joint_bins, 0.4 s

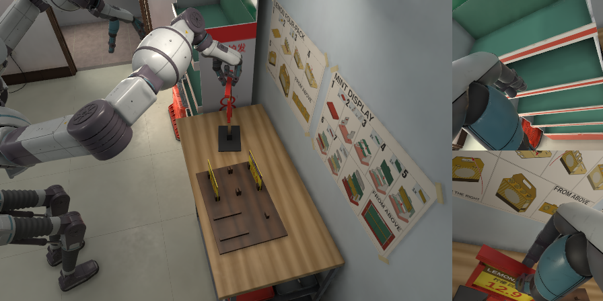R joints -12 127 58 88 76 -86 77, 825 -462 294, 4 -3 -100, 67 -74 5, 3, tips 23 41 153, 24 72 155, 9 56 78. L joints 146 29 -77 110 80 -100 79, 657 -30 318, 0 0 -100, -100 0 0, 119, tips 21 14 152, 30 -130 154, 6 -130 154. Torso joints 338. Base. Camera 200 -1204 1005, 42 52 -74, 77 -64 0

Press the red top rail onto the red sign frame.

128 126 127 130 126 131 125 0 128 128 128 128 128 128 128 128 128 128 128 128 128 128 128 128 255 128 128 128 128 128 128 128 128 128 128 128 128 128
